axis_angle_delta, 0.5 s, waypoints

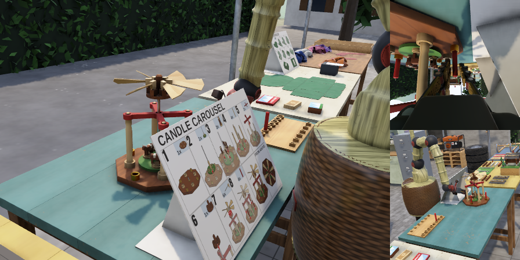R 482 -93 85, 50 68 -53, -81 58 -1, 24. Base. Camera 352 740 500, 13 -92 -38, -99 -16 5

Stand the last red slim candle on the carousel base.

position: -7.7 -9.3 6.6; rotation: -0.13 0.07 0.99 14.0
base: 0.0 0.0 0.0
